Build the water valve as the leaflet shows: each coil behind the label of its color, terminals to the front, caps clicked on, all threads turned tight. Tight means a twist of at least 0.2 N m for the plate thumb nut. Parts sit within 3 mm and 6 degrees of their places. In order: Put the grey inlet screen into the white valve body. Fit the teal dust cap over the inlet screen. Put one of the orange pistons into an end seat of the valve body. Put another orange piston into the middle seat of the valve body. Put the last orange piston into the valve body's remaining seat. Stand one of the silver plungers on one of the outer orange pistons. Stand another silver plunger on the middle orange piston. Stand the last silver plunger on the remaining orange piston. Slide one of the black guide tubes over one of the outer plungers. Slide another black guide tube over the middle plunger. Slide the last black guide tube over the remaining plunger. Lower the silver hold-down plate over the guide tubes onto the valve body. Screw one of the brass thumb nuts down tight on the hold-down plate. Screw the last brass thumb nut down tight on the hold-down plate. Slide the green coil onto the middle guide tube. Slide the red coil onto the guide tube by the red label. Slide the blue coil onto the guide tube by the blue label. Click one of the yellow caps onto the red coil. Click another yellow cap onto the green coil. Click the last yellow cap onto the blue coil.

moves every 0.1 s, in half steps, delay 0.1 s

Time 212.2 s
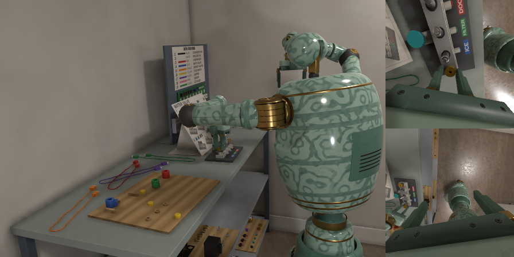C514 R625558661500600499600500493110e692527657 L529625634500600500573500431031e497567569

L500498500500392498500
L500498498499392498500
L502498499499392498500
L502498500500392500500e502482500
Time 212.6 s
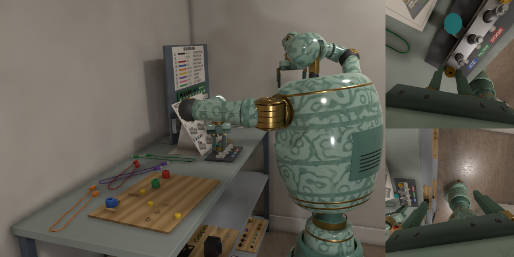C514 R625558661500600499600500493110e692527657 L529625634500600500600500507031e497561570

L500498500500408500469
L500500498500484500500
L500500498500564500500
L499500498500602500500
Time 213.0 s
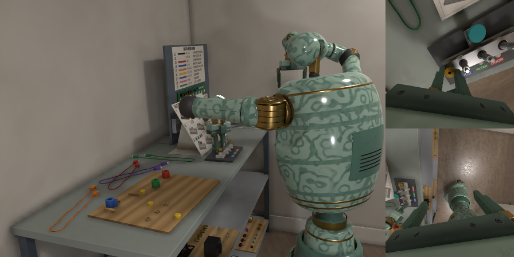C514 R625558661500600499600500493110e692527657 L529625634500600500592500540025e497559570

L499500498500610502500
L499500498501610502500
L499500498501610502500
L499500498501610502500
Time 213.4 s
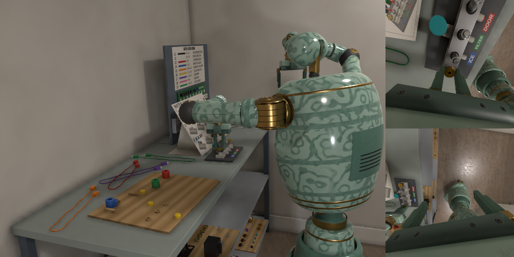C514 R625558661500600499600500493110e692527657 L529625634500600500592500461025e497564569

L497500497501608502500
L497500497501608502500
L496500499501594502510
L496500499500518502506
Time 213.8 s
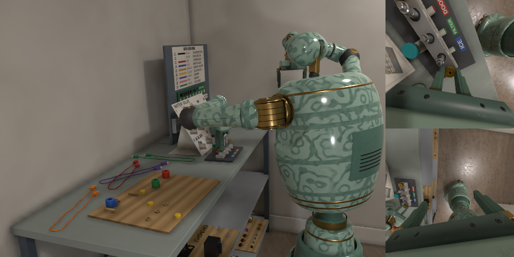C514 R625558661500600499600500493110e692527657 L530625634501600500535500406024e497569569

L498500500500436502500
L500498500500398500500
L502498499500392500500
L500498498500392500500
